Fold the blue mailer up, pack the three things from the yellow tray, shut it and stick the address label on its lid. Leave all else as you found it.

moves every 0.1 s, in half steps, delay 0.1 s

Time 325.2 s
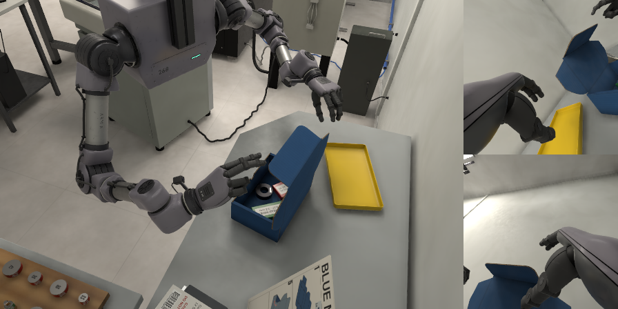C545 R511656393590518540526405483096t515488623i526605624m505606625r489541565l473537559e400694422 L578679473524577441471564571064t515493624i524414625m505414625r489460566l473463560e538660597

R500464500e498464499 L500464500e502464501
R500454500e498458499 L500454500e508450502
R500446500e499454497 L500446500e515438501
R500448500e499454497 L501448503e509444500
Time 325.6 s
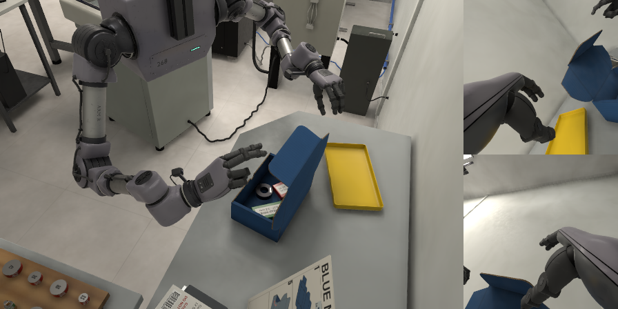C545 R511647393590518540526405483096t515488623i526605624m505606625r489541565l473537559e400687422 L578670473525577441471564571064t515493624i524414625m505414625r489460566l473463560e539652597

R501456498e500458500 L501454503e502456501
R500458500e500458500 L501456503e500460500
R500458500e499456502 L501456503e498460499
R500458500e500458500 L501456503e500458500
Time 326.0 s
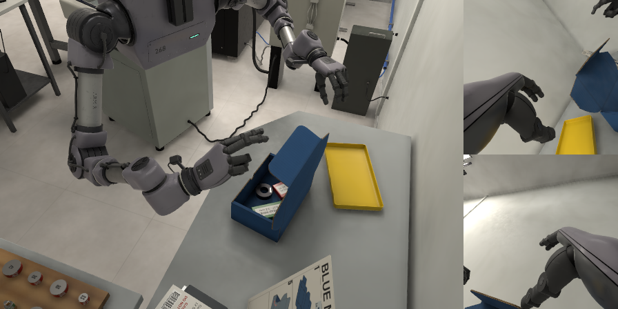C545 R511637393590518540526405483096t515488623i526605624m505606625r489541565l473537559e400677421 L579660473525577441471564571064t515493624i524414625m505414625r489460566l473463560e540641597

R500456500e500458500 L499456502e500458500
R500462500e499458502 L501462503e493466501
R500474500e500464504 L501474503e485482499
L499488502e489496499
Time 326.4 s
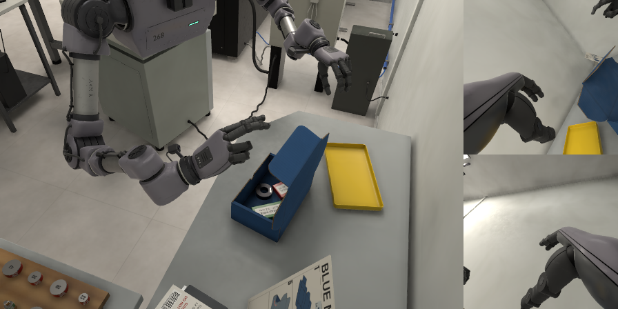C545 R511628393590518540526405483096t515488623i526605624m505606625r489541565l473537559e400667421 L579651473525577441471564571064t515493624i524414625m505414625r489460566l473463560e539632597

hold
hold
hold
hold
